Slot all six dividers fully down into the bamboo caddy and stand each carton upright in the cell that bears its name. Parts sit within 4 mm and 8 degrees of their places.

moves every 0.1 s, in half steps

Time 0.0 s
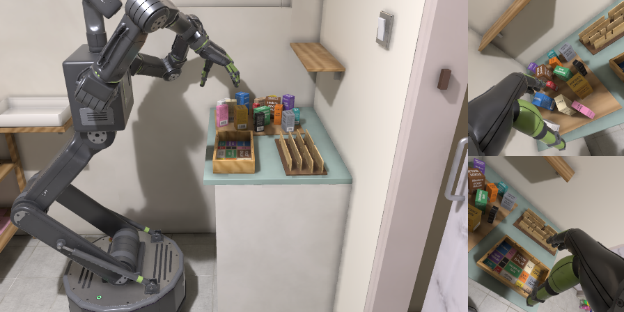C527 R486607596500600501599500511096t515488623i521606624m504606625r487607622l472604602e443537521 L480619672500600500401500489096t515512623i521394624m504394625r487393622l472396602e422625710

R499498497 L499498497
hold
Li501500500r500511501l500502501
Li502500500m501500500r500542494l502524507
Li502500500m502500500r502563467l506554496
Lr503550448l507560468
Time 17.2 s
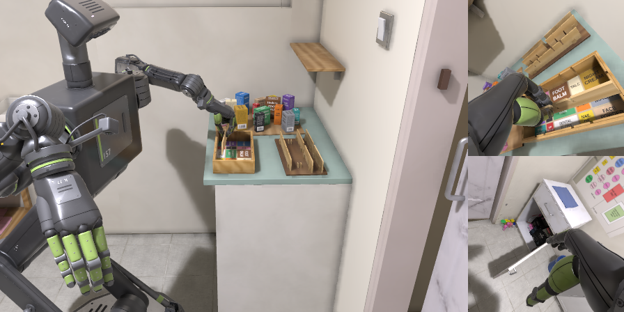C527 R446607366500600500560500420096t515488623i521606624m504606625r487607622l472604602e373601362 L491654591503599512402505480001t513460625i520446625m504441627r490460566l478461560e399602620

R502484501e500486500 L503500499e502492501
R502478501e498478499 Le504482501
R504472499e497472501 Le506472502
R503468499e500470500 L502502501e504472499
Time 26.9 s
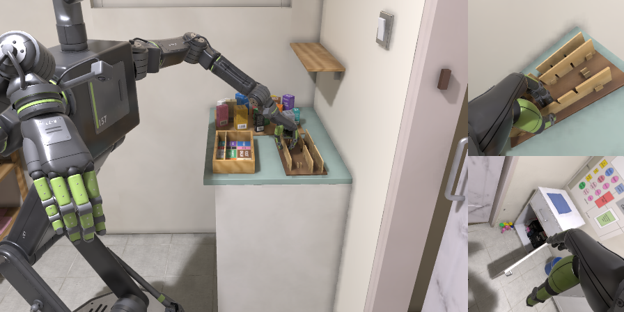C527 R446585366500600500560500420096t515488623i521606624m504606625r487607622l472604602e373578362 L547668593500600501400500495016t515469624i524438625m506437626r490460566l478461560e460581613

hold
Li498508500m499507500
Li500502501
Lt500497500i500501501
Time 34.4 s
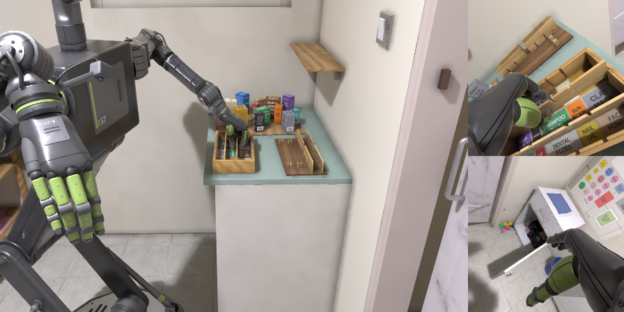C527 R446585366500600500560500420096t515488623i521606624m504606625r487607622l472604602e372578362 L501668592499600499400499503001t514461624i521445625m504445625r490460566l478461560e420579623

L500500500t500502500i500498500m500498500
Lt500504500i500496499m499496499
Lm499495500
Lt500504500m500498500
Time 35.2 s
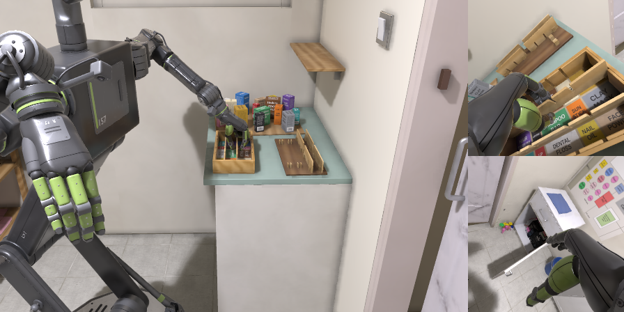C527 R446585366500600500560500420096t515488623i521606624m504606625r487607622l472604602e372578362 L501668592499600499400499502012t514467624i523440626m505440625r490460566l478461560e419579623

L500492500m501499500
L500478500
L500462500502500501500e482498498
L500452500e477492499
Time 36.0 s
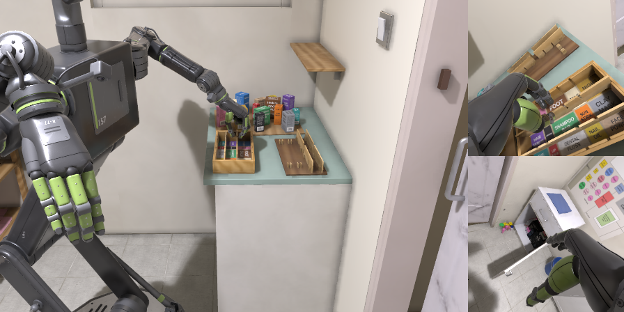C527 R446585366500600500560500420096t515488623i521606624m504606625r487607622l472604602e373578362 L501656592499600501400499501012t515467624i523440626m506439625r490460566l478461560e414577623

hold
L500500500
hold
L501498492t500495500i500506500m500505500
L501498477
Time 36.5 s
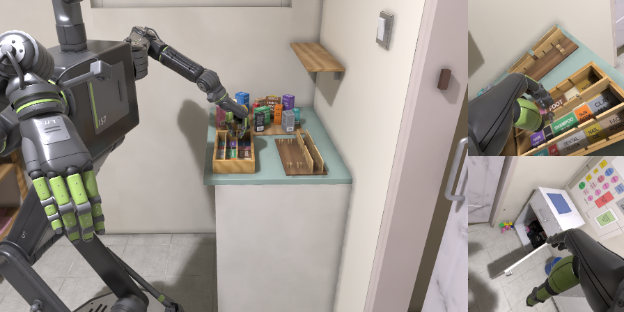C527 R446585366500600500560500420096t515488623i521606624m504606625r487607622l472604602e373578362 L501655591499600501400499501008t515465624i524443626m506442625r490460566l478461560e414577623

L501500465t500495500i500506500m500505500
L501500460t500495500i500506500m500505500
L502500456t500496500m500505500
L501500458t500495500
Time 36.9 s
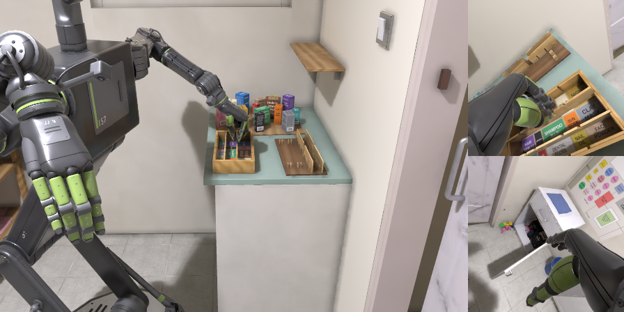C527 R446585366500600500560500420096t515488623i521606624m504606625r487607622l472604602e373578362 L501655582499600501400499501000t515460625i524449626m506448626r490460566l478461560e418578623

L501500458t501490497i499506498m500505498r500500499l500500499
L499500458t503477490i497511495m499511494r500500497l501500497
L499500458t503478490i497511495
L501500458t502484493i497508496m500508496r500500497l501499497e532510498
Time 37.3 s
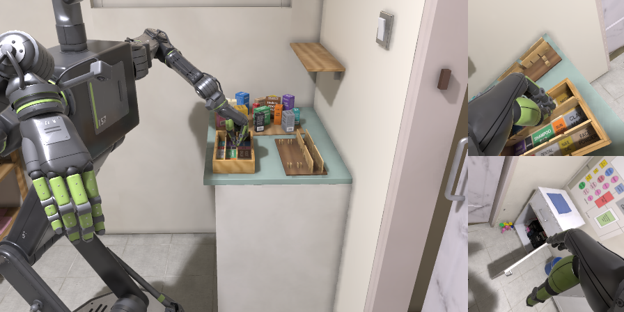C527 R446585366500600500560500420096t515488623i521606624m504606625r487607622l472604602e373578362 L501656573499600501400499501000t515455623i524451625m505450625r490460564l479461557e424579623

L502502463t502491497i498505498m501504498r500500497l501499497e534504499
L500508468501500498500t501500500i499500500m501500500r500500497
L499514478i500501500m499500500r500500497l500500498
L501518492t500499499r500499498
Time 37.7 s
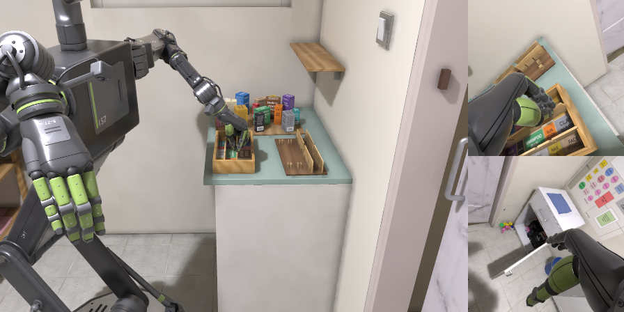C527 R446585366500600500560500420096t515488623i521606624m504606625r487607622l472604602e372578362 L501658567500600501400500501000t515457624i524449626m506449625r491460560l479460554e431579623

L500520500l500499499
L500520500r499499500l500499500e520494498
L500520500l500500501e522492497
L500520500m500501499e522494497
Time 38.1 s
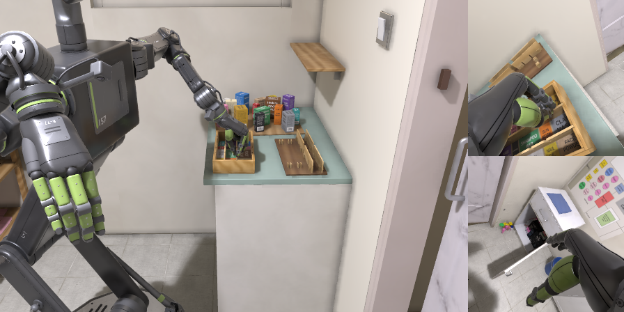C527 R446585366500600500560500420096t515488623i521606624m504606625r487607622l472604602e372578362 L501662567500600501400500501000t515457624i524450626m505449625r490459560l479459554e435578622

L502514501
hold
L497504501
Lt502483493i497508496m500507497r500500501
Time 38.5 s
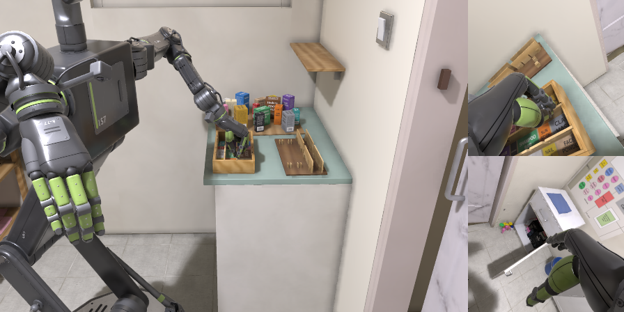C527 R446585366500600500560500420096t515488623i521606624m504606625r487607622l472604602e373578362 L501663567500600501400500501000t515457624i524450626m505450624r490459560l478460555e437578622

Lt504468483i495516492m499514492r500499500
L499498502t506462477i493520489m499518489r500499498l500499498
L497488501
L500480500t506467479i495520490m498516490r500499497l500499498
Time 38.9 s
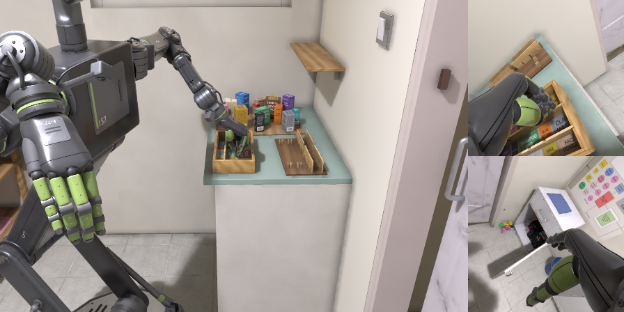C527 R446585366500600500560500420096t515488623i521606624m504606625r487607622l472604602e373578362 L501662567500600501400500501000t515452622i524451625m506452624r490458558l478459553e436577622

L500474500t506467479i494519490l500500498
L500478500t505469481i494517491r500499498
Lt505472483i494516491m499514491
Lt504473484i495516492m499513492
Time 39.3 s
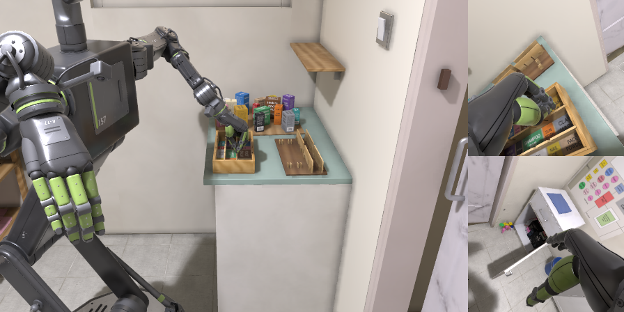C527 R446585366500600500560500420096t515488623i521606624m504606625r487607622l472604602e373578362 L501659567500600501400500501000t515451622i525452625m505452624r490457556l478459551e434577622

Lt505471483i494516492m499514491
Lt505471482m499515491l500499499
Lt503479488i496512494m499510494r500499498l500499498
Lt501488493i498507497m499506497
Lt499498498i498502500m497501500r500499498l500499498
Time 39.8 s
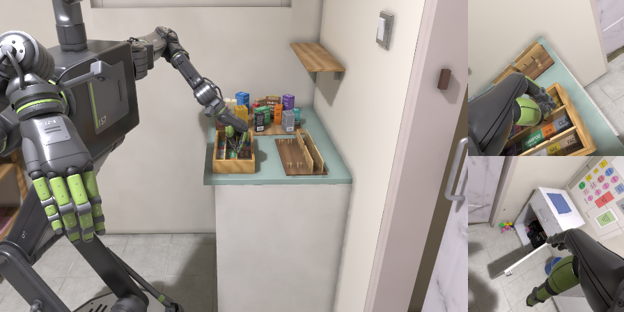C527 R446585366500600500560500420096t515488623i521606624m504606625r487607622l472604602e373578362 L501659567500600501400500501000t517452622i526451625m508451624r490457555l478458550e434577622

Lt498502499i498500500m497499501r500499498
Lt499504500i499500500m500498501r500500501l501500501
Lm500498501r500501503l501502504
L499498502r500502505l501502504
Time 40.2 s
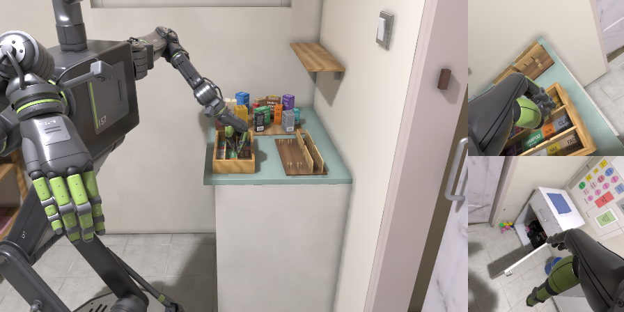C527 R446585366500600500560500420096t515488623i521606624m504606625r487607622l472604602e373578362 L501659567500600501400500501000t515455621i525450625m505451624r490456554l478458549e434577622

L504498501r500501502l501501502
L518500502t499505501i501497501m500495502r500501502l501500501
L539500503499498502500t499511501i501492501m499490502r500500504l501501505
L567500508t499514502i500488501m499487502r500500505l500501504
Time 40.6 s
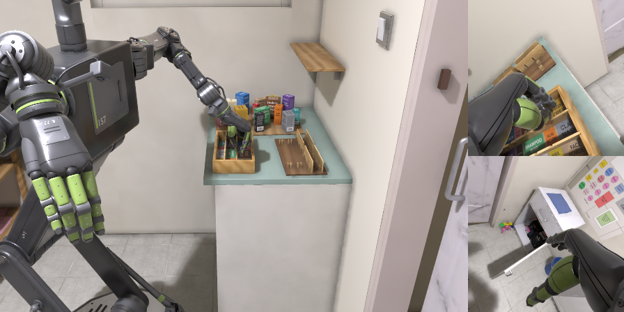C527 R446585366500600500560500420096t515488623i521606624m504606625r487607622l472604602e373578362 L504659568500600501400500501000t515458622i526448626m504448626r490458559l479459553e437577622

L587500510500498500500i500489500m501490500r500501503
L597500512t500505501i499494500r500500502l500500502
L601500513m502499499r500500502
L601502515500498500500l500500502
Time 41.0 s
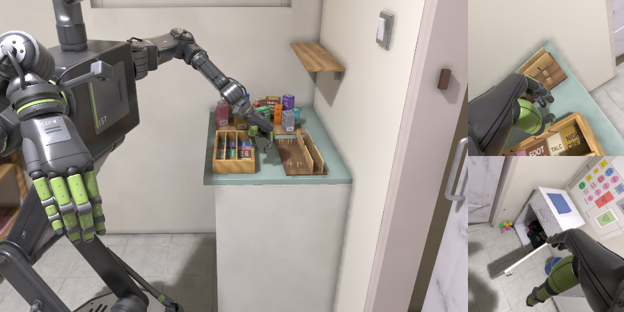C527 R446585366500600500560500420096t515488623i521606624m504606625r487607622l472604602e373578362 L525659570499600501400499500018t514470624i525437626m505436626r490458564l478460557e450578618

L598500516t501500500i499500499e570496473
L597500518501498498500i499501499r500501501l500500501
L600498517501498498500t501499501m500501500
L598502516
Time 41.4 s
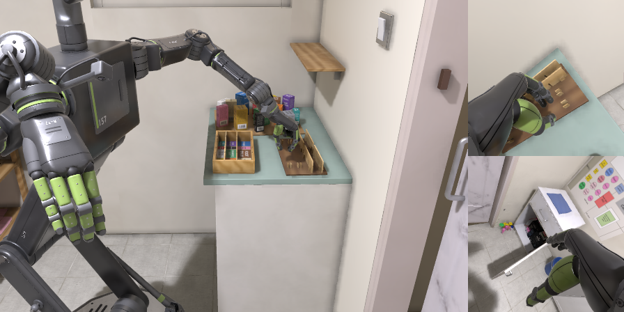C527 R446585366500600500560500420096t515488623i521606624m504606625r487607622l472604602e372578362 L547660573499600501400499498017t515470624i524437625m506437626r490459565l478460559e465577611

L595502517501498498500r500501501l501501501
L595504517501496498500
L592504516
L571508513500498500500e556510445
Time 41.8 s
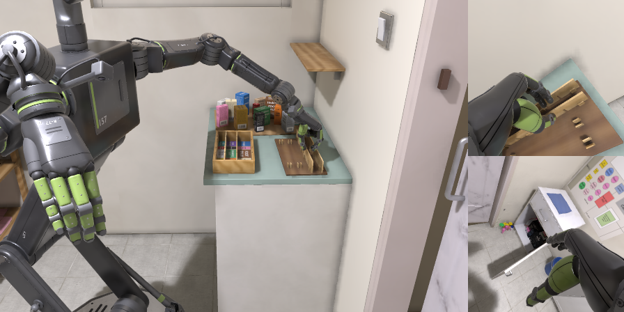C527 R447585366500600500560500420096t515488623i521606624m504606625r487607622l472604602e372578362 L568661576499600501400499497016t515469625i524437625m506437626r490460566l479461560e479579600

L547508511501496498500
L521504507
L503500503
hold
